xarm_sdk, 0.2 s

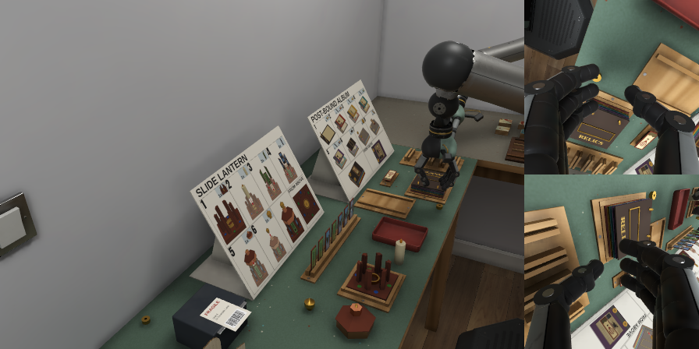R 440 -177 101, 1 71 -71, 1 71 71, 17, tips 0 -18 145, 23 17 146, 0 17 147, -23 17 147. L 407 108 111, -3 -1 -100, 93 37 -3, 28, tips 0 24 145, 23 -22 147, 0 -22 146, -23 -22 146. Base. Camera 213 1349 785, 47 -75 -47, -86 -51 -5
right.set_servo_cartesian([440.4, -177.5, 100.9, 135.2, 0.1, 179.4])
right.set_gripper_position(117)
right.move_thumb(0.0, -18.0, 144.9)
right.move_index(23.0, 16.9, 146.4)
right.move_middle(0.0, 17.0, 146.8)
right.move_ring(-23.0, 16.9, 146.7)
left.set_servo_cartesian([406.8, 107.8, 111.2, -178.1, -0.2, 111.5])
left.set_gripper_position(189)
left.move_thumb(0.0, 23.9, 145.2)
left.move_index(23.0, -21.9, 146.5)
left.move_middle(0.0, -21.9, 146.3)
left.move_ring(-23.0, -21.9, 146.4)
base.move(0.0, 0.0, 0.0)

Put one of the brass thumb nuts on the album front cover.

right.set_servo_cartesian([439.9, -177.9, 101.2, 135.1, 0.2, 179.4])
right.set_gripper_position(120)
right.move_thumb(0.0, -18.4, 145.0)
right.move_index(23.0, 17.0, 146.4)
right.move_middle(0.0, 17.5, 146.7)
right.move_ring(-23.0, 17.1, 146.1)
left.set_servo_cartesian([396.9, 82.7, 110.1, -178.0, -0.2, 85.7])
left.set_gripper_position(192)
left.move_thumb(0.0, 24.4, 144.9)
left.move_index(23.0, -22.3, 146.6)
left.move_middle(0.0, -22.3, 146.4)
left.move_ring(-23.0, -22.3, 146.5)
